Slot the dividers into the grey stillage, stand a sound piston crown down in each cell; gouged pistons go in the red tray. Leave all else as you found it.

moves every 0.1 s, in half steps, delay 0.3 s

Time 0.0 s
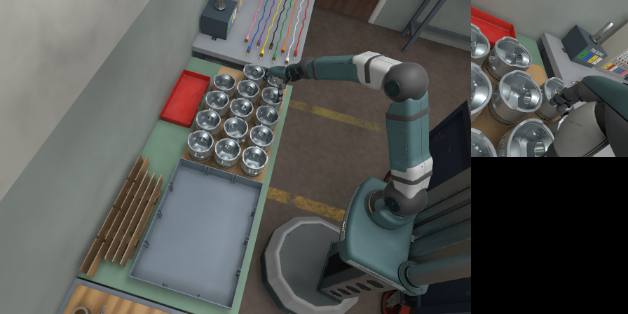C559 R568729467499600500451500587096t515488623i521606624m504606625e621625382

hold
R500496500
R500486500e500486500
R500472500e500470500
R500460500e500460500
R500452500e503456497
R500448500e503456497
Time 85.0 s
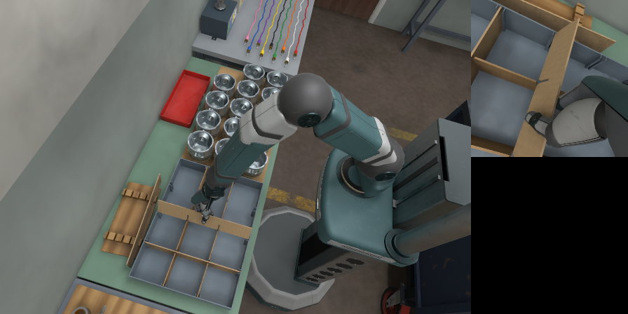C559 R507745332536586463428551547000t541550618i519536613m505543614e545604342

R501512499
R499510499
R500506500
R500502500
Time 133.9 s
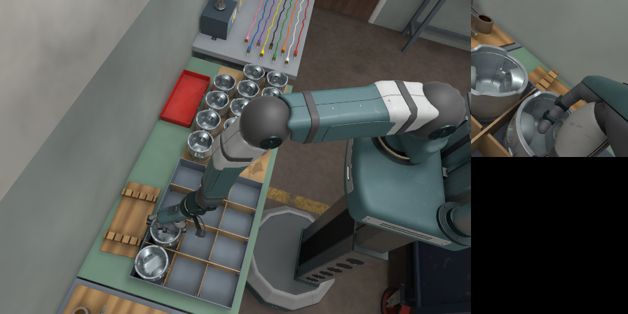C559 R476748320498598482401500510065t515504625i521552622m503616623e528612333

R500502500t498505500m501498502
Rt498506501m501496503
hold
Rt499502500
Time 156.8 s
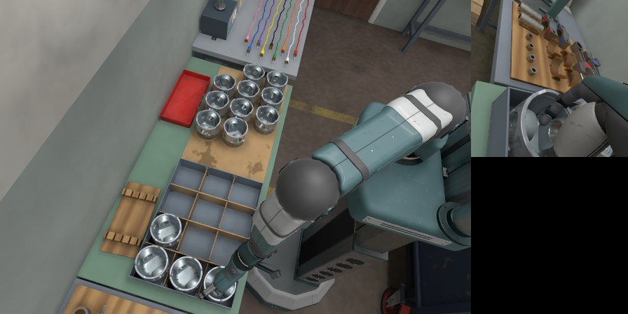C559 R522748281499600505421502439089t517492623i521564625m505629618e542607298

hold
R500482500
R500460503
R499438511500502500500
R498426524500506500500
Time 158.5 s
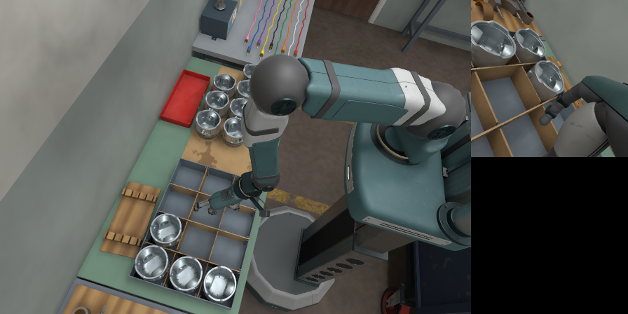C559 R516732337502600505401503488081t515498624i521565625m505625621e529591341

R486500645503534500500
R486500645503534500500
R486500645501532501500
R486500645503530500500
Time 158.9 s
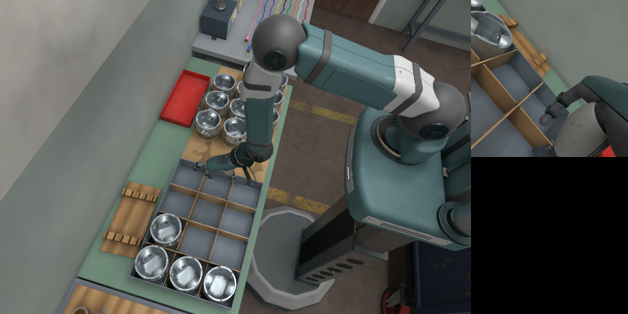C559 R512732367504600505401503517081t515498624i521565625m505625621e532591365

R488500644501526499500
R488502641501524499500
R488508633501522501500
R492514616501518501500
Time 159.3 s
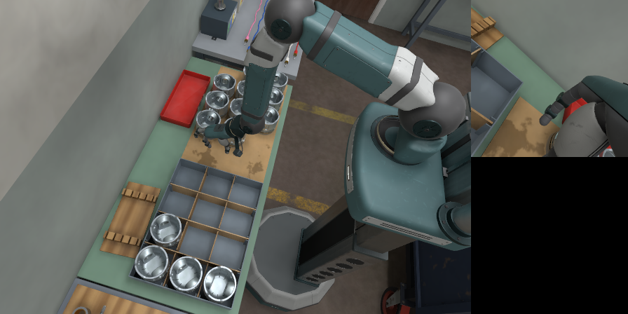C559 R509732398505600505408503540081t515498624i521565625m505625621e539591385

R495520578501512499500
R498522542
R501514518501502501500
hold
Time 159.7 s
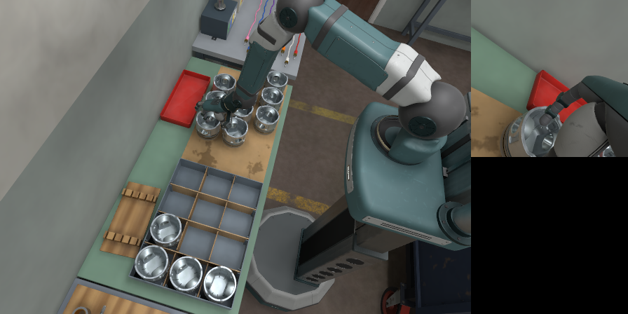C559 R506734425506600504416503555081t515498624i521565625m505625621e546595397

hold
R500500500
R500504500
R500524500
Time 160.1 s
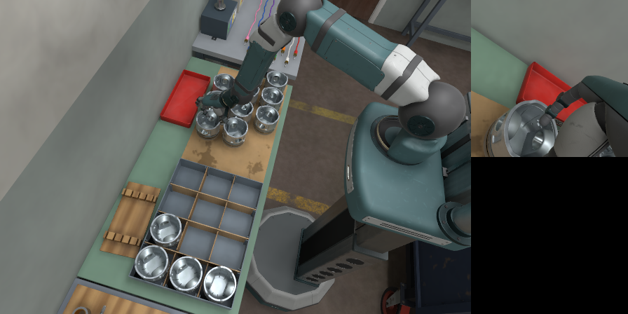C559 R506737431506600504418503557081t515498624i521565625m505625621e548599400

R500544500
R500552500
R499548499
R500530500
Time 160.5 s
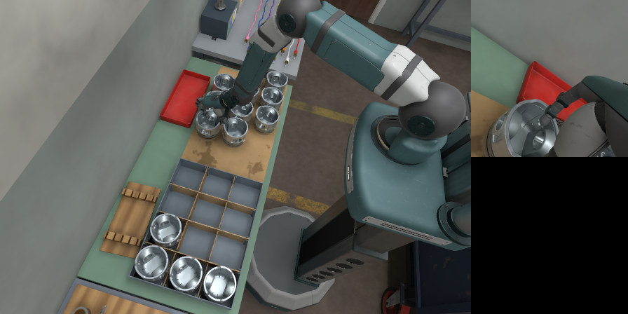C559 R506739431506600504418503557081t515498624i521565625m505625621e548601400

R500510500
hold
hold
Rt500507500i500505500m499477504
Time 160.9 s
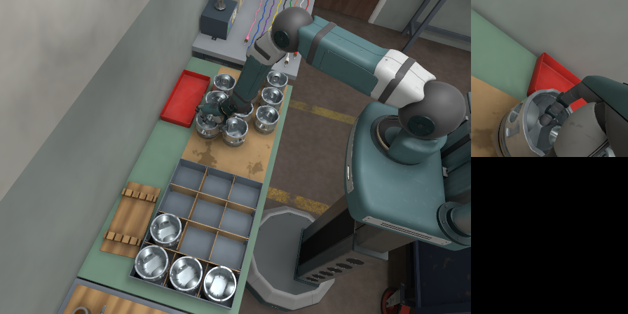C559 R506749431506600504418503557081t515498624i521565625m505625621e547611400

Rt500513500m499471504
Rt500513500m500482503
Rt500506501i500498500m501496501
Rt500517500i500490498m501493501
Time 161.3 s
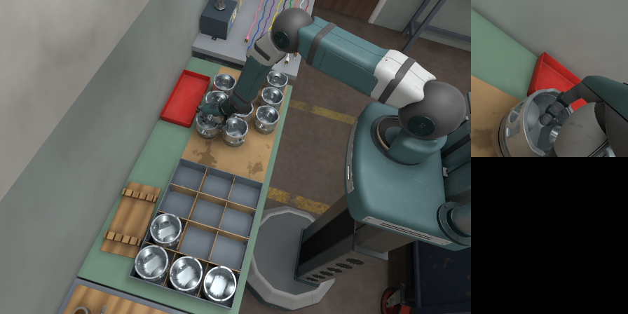C559 R506749431506600504418502557074t516502624i521567625m504615623e547611400

Rt501527499i499484496m501488502
Rt501530497i499485495m501485502
Ri500490497m501482503
hold
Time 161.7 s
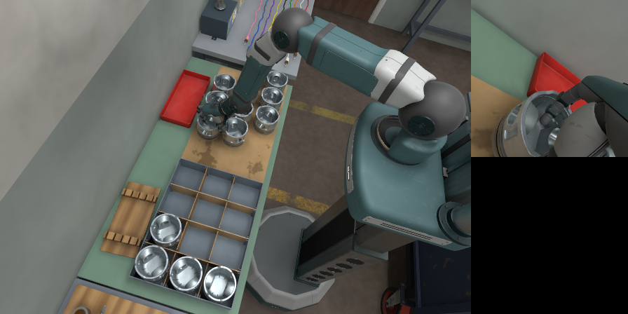C559 R506749431506600504418503557069t516504624i521563624m504614623e547611400

Ri500499500m501480504
R497496503t500526497
R497484503
R497464503
R499428501
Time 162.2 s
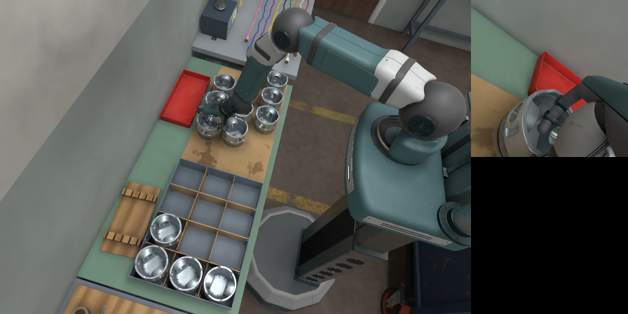C559 R506749431506600504418503557060t516507625i521550620m504615622e547611400

R499392496
R498392480501496501500t498524497m501477503
R499410457500492500500
R498434421500486500500
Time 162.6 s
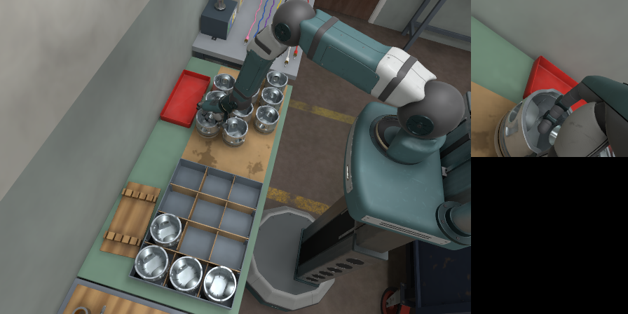C559 R506742431506600504418503557060t517509625i520550620m504617623e547603400

R496454389500480500500
R498474367500474500500
R497488357500472500500
R497494354500470500500
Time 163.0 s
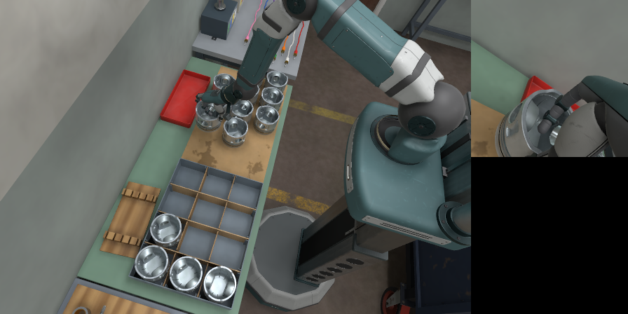C559 R506723421506600504415502552060t516509625i520550620m503617623e547584394

R495496353500468500500
R497498351500466500500
R498498350499464501500
R497498348499462501500
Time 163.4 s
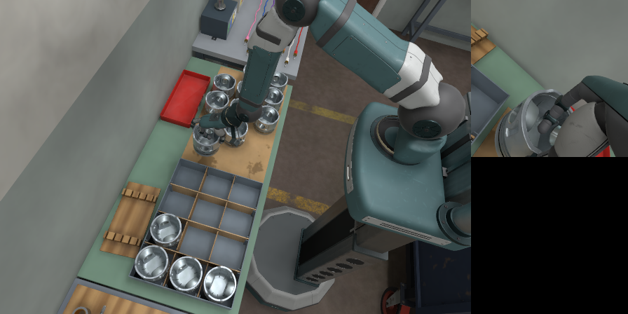C559 R505720392505600506406503533060t516509625i520550620m503617623e540579379

R495498350499462501500
R497498348499462501500
R497498348499462501500
R497500354499464501500
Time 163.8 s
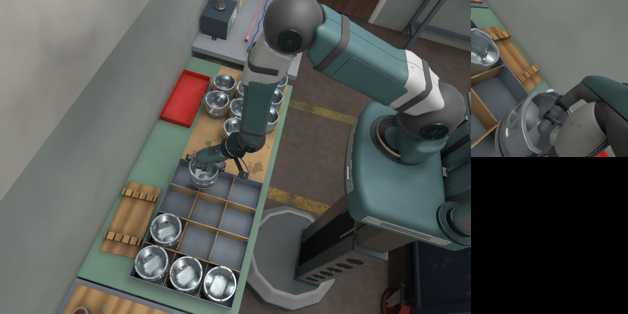C559 R505721360503600507400503506060t516509625i520550620m503617623e534579358

R499506365499466501500t498524497m502476504
R499518401499476501500
R500528438499486501500
R500532470
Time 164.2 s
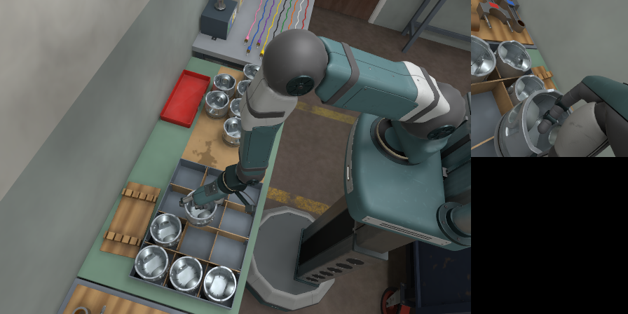C559 R504721329501600508402503478060t516509625i520550620m504617623e533580335

R499530490499498501500
R500516497
hold
hold
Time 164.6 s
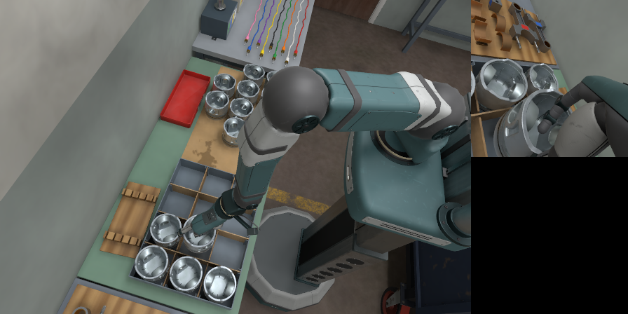C559 R504728314501600507406503466060t516509625i520550620m505617623e533586325

hold
R499498501
R497502500
R497506500
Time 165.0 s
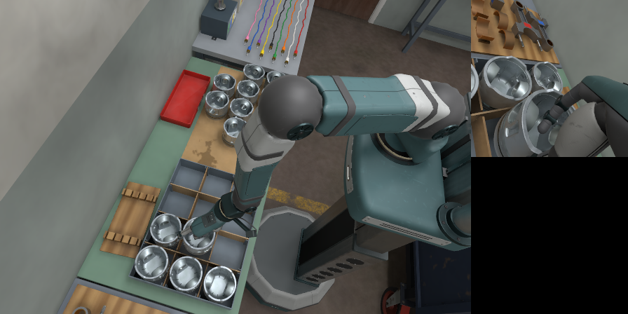C559 R504731314501600507406503466060t516509625i520550620m505617623e532589324

R497512500
R500522500
R501532501
R501544501
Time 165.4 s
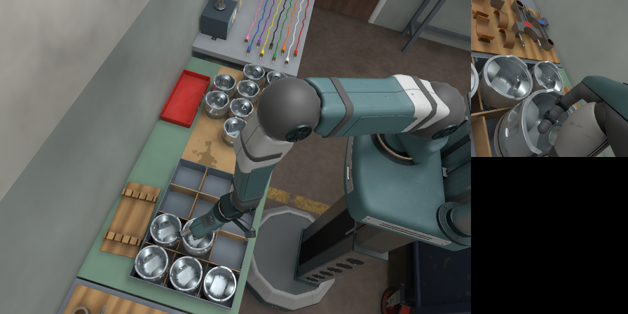C559 R503733314501600507406503466060t516509625i520550620m505617623e532592324

R501552501
R501542501
R499526501
R499510501
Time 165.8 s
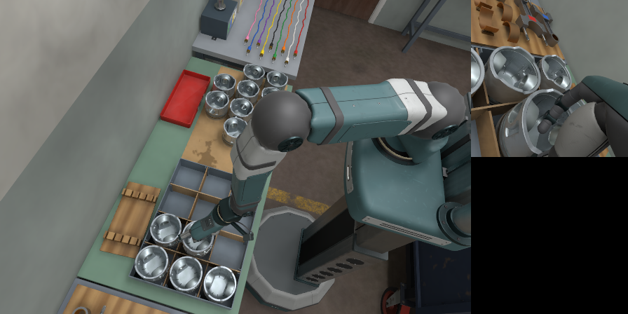C559 R503741314501600507406503466060t516509625i520550620m505617623e531599324

hold
hold
hold
Rt501487500i501513505m500510497
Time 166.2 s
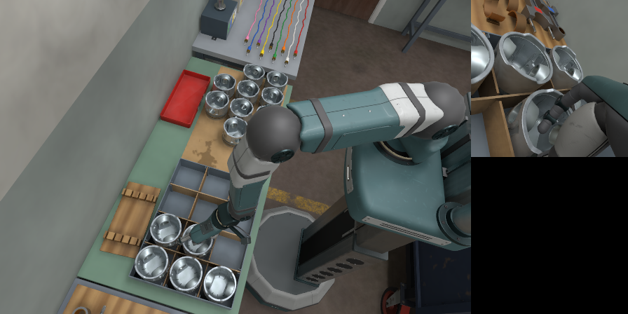C559 R503749314501600507406503466060t516509625i520550620m504617623e530607324

Rt502485499m500514494
Rt503483498i501511504
R503504500t500492499m500507497
Rt498501500i500502500m500499502
Rt498506501m500496504
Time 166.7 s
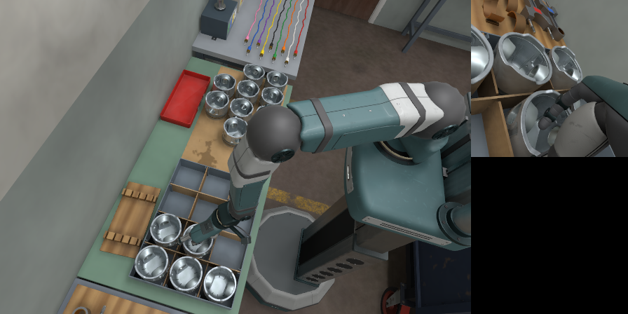C559 R503748314500600507406502466076t516501625i521560624m504623621e530606324

Rm500495503
R501500501t499504500
hold
hold
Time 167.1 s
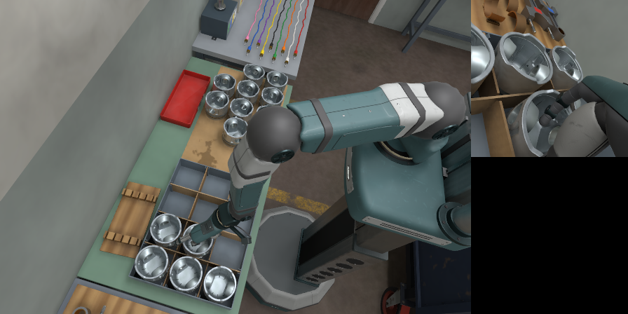C559 R503748314500600507406502466086t516495624i521564625m504628620e530607323

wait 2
R500480500
R501458501
R507436510500502500500
R513424526500506500500
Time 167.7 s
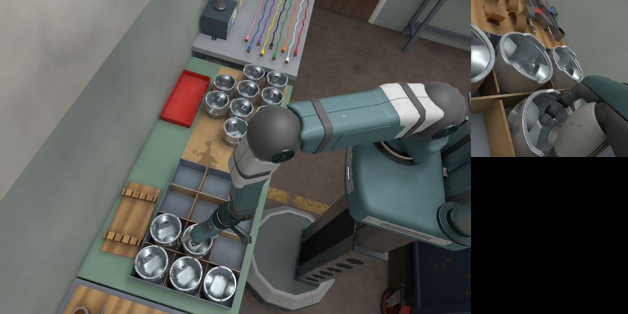C559 R503749314500600507406502466080t515499624i521565625m504625621e530607324

R529444558500512500500
R544474590500520500500
R557492613499528499500
R564498626500534497500
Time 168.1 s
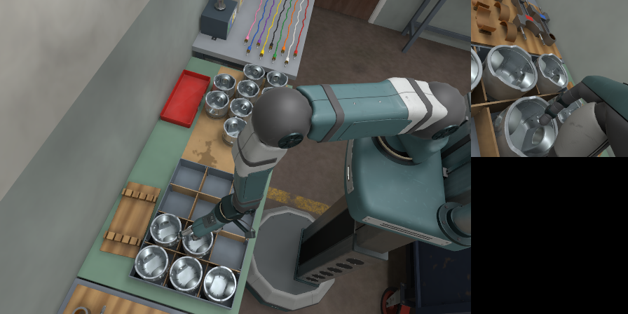C559 R505736316500600507405502468080t515499624i521565625m504625621e531594325

R566500632500538500500
R566502632500540500500
R566502632501544499500
R567502636501546499500
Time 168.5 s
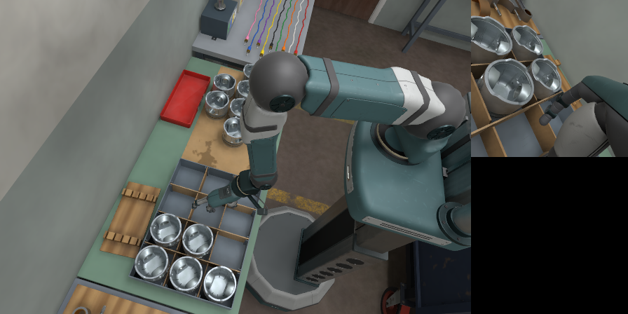C559 R516732339502600507401503488080t515499624i521565625m504625621e529591342

R567500636501548499500
R569500635501550499500
R569502635503550500500
R569502635503548500500
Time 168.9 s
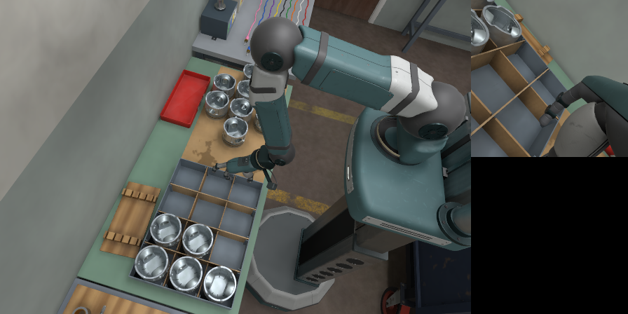C559 R531732366504600505402503520080t515499624i521565625m504625621e532594369

R570502636501548499500
R572502635501546499500
R572500635501544499500
R569502632501540499500
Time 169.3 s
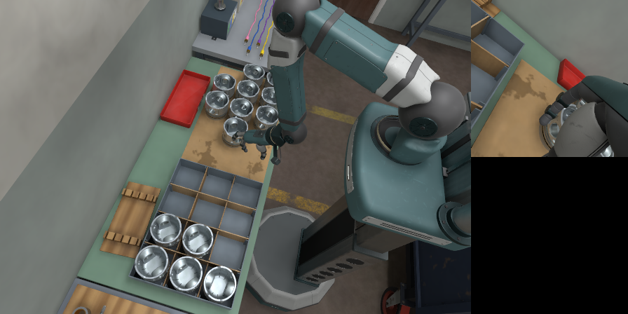C559 R545732394505600504416502554080t515499624i521565625m504625621e546595397

R566508626501536499500
R561514612501530499500
R543520577501520499500
R524524544501510499500
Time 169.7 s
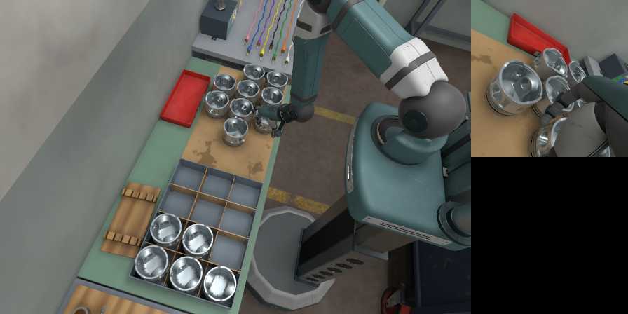C559 R559732422507600502438503579080t515499624i521565625m504625621e567592415

R512516519
hold
hold
hold
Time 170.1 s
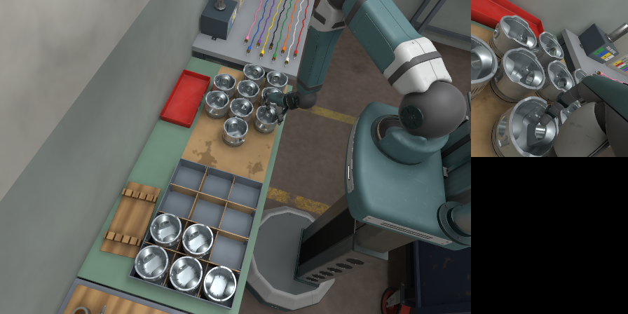C559 R568736439507600501451503587080t515499624i521565625m504625621e578595422

R490520507
R483542511500498500500
R487554506500498500500
R496550501
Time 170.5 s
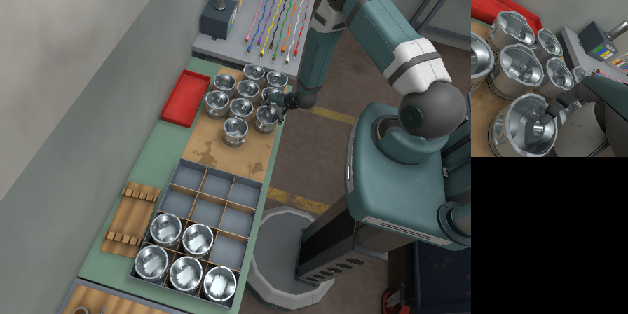C559 R569737440507600501452503587080t515499624i521565625m504625621e579596423

R500530500
R500510500
hold
hold
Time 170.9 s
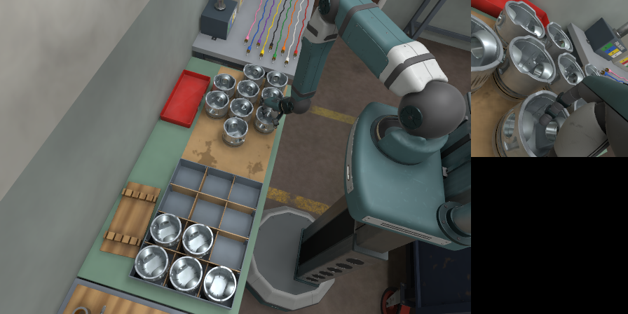C559 R566747441507600501451503587080t515499624i521565625m504625621e578606423

Rt500506500i500505500m500476504
Rt500512500m500469504
Rt500512500m500481503
Rt500506501i500497500m500496501
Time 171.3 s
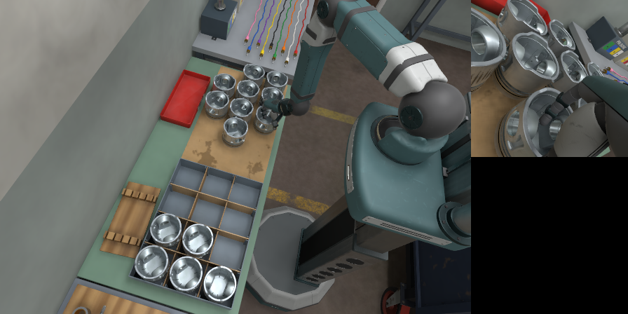C559 R566749442507600501451503587080t515500624i521565625m504624621e578607423

Rt500517500i500489497m500493501
Rt501527499i499484496m500488502
Rt501530497i499485495m500485502
Rm501482503
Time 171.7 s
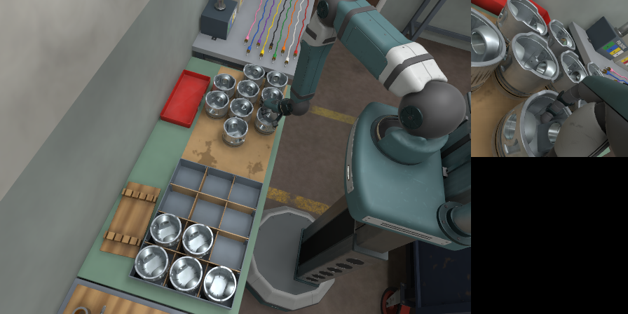C559 R566749442507600501451503587072t515502624i521567625m504612624e578607423

Rm501480504
hold
R498496504
R498484504
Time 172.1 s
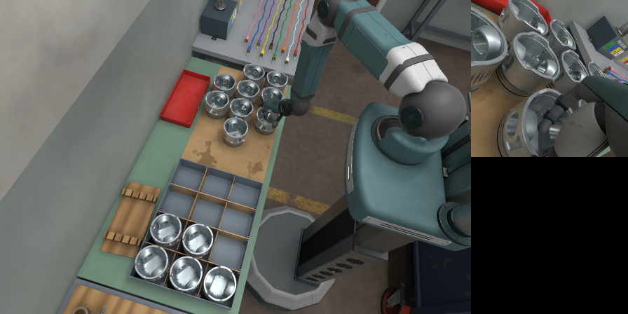C559 R566749441507600501450503587060t516507625i520550620m503615623e578607423

R498466504
R499430501t499524497m502477503
R499398496
R497396481501496501500
R490412463500492500500
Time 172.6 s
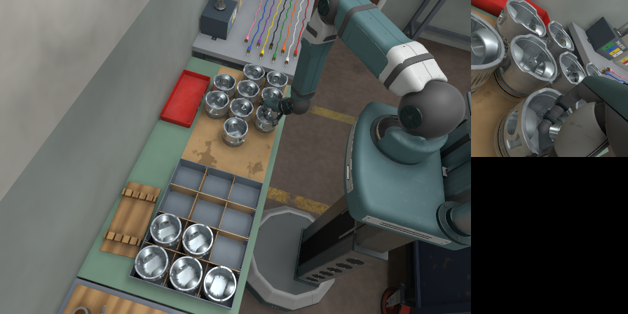C559 R566746442507600501451503587059t516509625i520550620m503616623e578604423

R481432428500486500500
R472452398500480500500
R466474377500472500500t498523497m501476503
R462486367500466500500
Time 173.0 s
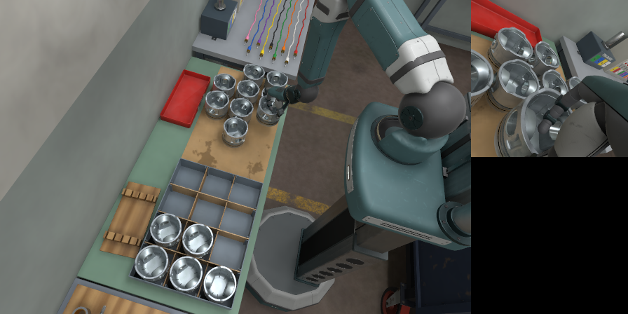C559 R565726437507600501448503585059t516509625i520550620m504616623e577585419

R461496362500462500500
R461498362501458501500
R461498360500456503500
R462498361499452501500
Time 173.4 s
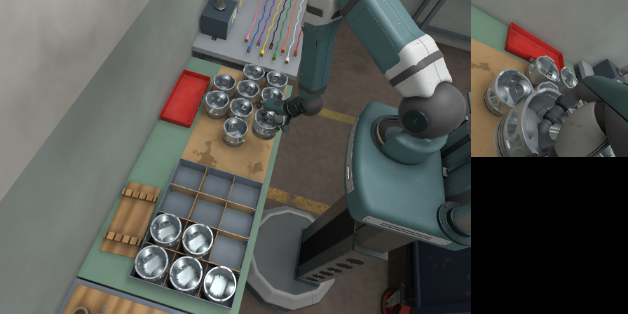C559 R559720412507600503432503573059t516509625i520550620m504616623e564581410

R464500365499450501500
R465498370499450501500
R466498374499448501500
R466498374499448501500
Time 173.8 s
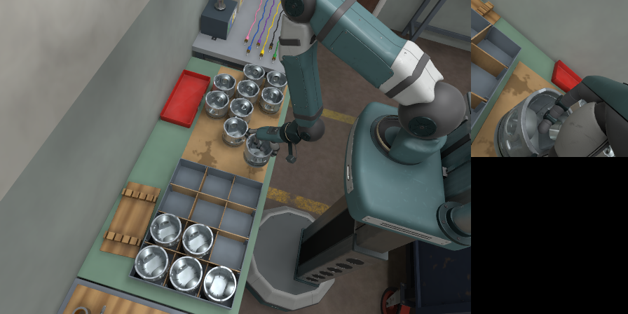C559 R551720383506600505412503547060t516509625i520550620m504616623e544586391

R466498371499448501500
R465496370499448501500
R464496365499450501500
R465498361499452501500
